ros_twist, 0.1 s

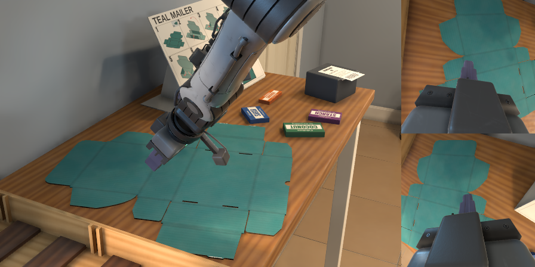R 480 -164 974, 56 30 -77, 34 -93 -12, 0. L 479 123 948, 54 -33 -78, -39 -91 13, 0. Base. Camera 220 1016 1457, 17 -89 -43, -98 -18 0

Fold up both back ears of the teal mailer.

right_twist: {linear: {x: -0.016, y: -0.131, z: -0.158}, angular: {x: -0.50, y: 1.40, z: -0.46}}
right_gripper: {position: 0.000}
left_twist: {linear: {x: 0.011, y: 0.173, z: -0.109}, angular: {x: 0.53, y: 1.35, z: 0.53}}
left_gripper: {position: 0.001}
cmd_vel: {linear: {x: 0.000, y: 0.000}, angular: {z: 0.00}}
